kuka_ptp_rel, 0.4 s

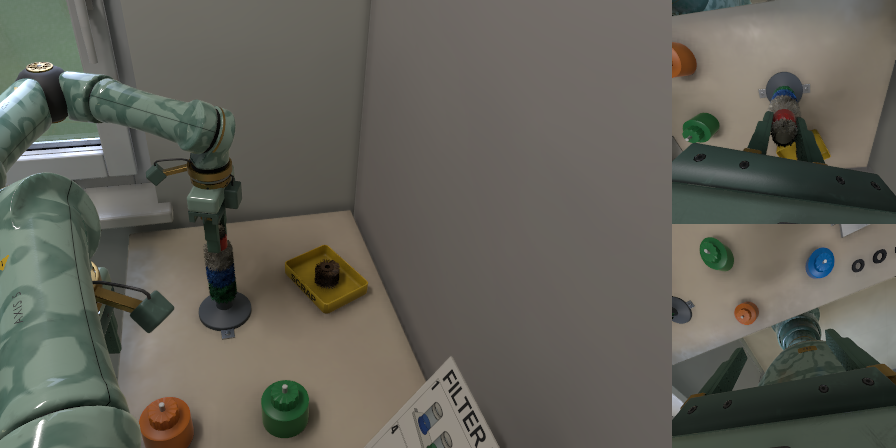R joints 113 3 -80 113 -109 114 -105, 281 47 301, 0 0 -100, 0 -100 0, 110. L joints 35 90 -28 119 125 -109 -126, 358 437 181, -1 -1 -100, 18 98 -1, 30. Torso joints 334. Base. Camera 478 -309 786, 9 79 -61, 100 -8 5

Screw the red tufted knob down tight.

R: PTP_REL {A1 0.01, A2 -0.03, A3 0.03, A4 0.04, A5 0.00, A6 0.01, A7 0.07}
L: PTP_REL {A1 -0.07, A2 0.28, A3 0.11, A4 0.01, A5 0.15, A6 0.56, A7 -10.74}
L: GRIP(0.5)
